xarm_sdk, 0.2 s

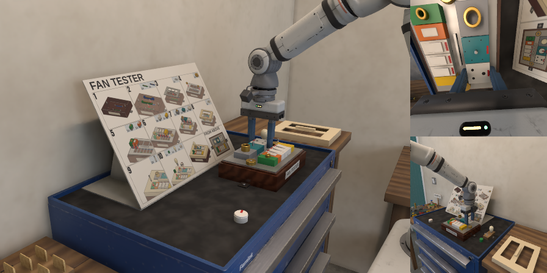R 527 -34 63, 0 0 -100, 100 9 0, 44. Camera 48 828 389, 59 -75 -30, -78 -62 1
arm.set_servo_cartesian([527.4, -33.7, 63.5, 179.9, -0.1, 95.2])
arm.set_gripper_position(339)

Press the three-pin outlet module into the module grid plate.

arm.set_servo_cartesian([527.5, -33.7, 61.2, 180.1, -0.2, 95.2])
arm.set_gripper_position(270)
